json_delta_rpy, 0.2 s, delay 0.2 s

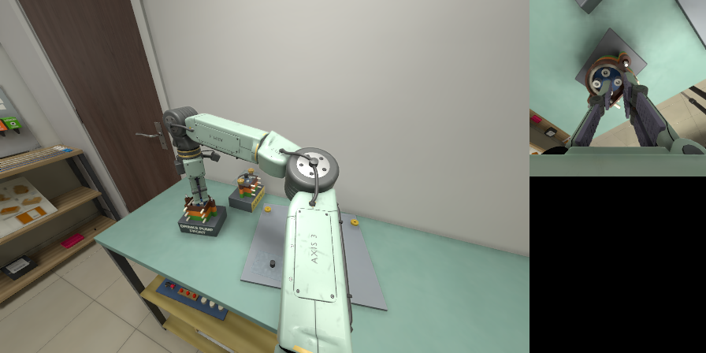R 600 415 951, 0 0 -100, -61 -79 0, 17. Base. Camera 240 34 1314, 79 32 -52, 37 -93 0

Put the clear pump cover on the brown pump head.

{"arm": {"position": {"x": -7.8, "y": -38.4, "z": -0.2}, "grip": 0.21}}
